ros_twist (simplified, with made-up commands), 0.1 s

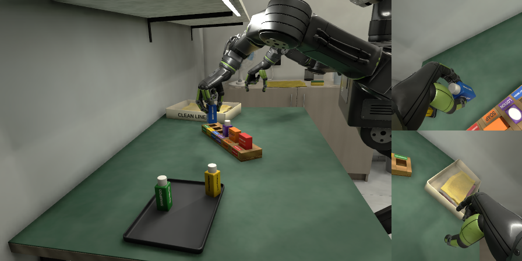R 443 -286 148, 1 0 -100, 100 1 1, 41, tips 15 8 124, 15 85 125, 6 44 75, -10 40 66, -21 39 59. L 521 173 162, -1 1 -100, -86 -51 0, 25, tips 16 -23 125, 24 -64 125, 6 -63 125, -10 -43 56, -22 -42 51. Base. Camera 237 1017 382, 36 -88 -32, -93 -36 -5

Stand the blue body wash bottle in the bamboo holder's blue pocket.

right_twist: {linear: {x: 0.000, y: 0.000, z: 0.000}, angular: {x: 0.00, y: 0.00, z: 0.00}}
right_gripper: {position: 0.041}
right_thumb: {thumb_x: 0.000, thumb_y: 0.000, thumb_z: 0.000}
right_index: {index_x: 0.000, index_y: 0.000, index_z: 0.000}
right_middle: {middle_x: 0.000, middle_y: 0.000, middle_z: 0.000}
right_ring: {ring_x: 0.000, ring_y: 0.000, ring_z: 0.000}
right_little: {little_x: 0.000, little_y: 0.000, little_z: 0.000}
left_twist: {linear: {x: 0.001, y: -0.233, z: -0.007}, angular: {x: 0.00, y: 0.02, z: 0.16}}
left_gripper: {position: 0.011}
left_thumb: {thumb_x: 0.000, thumb_y: 0.000, thumb_z: 0.000}
left_index: {index_x: 0.000, index_y: 0.000, index_z: 0.000}
left_middle: {middle_x: 0.000, middle_y: 0.000, middle_z: 0.000}
left_ring: {ring_x: 0.000, ring_y: 0.000, ring_z: 0.000}
left_little: {little_x: 0.000, little_y: 0.000, little_z: 0.000}
cmd_vel: {linear: {x: 0.000, y: 0.000}, angular: {z: 0.00}}
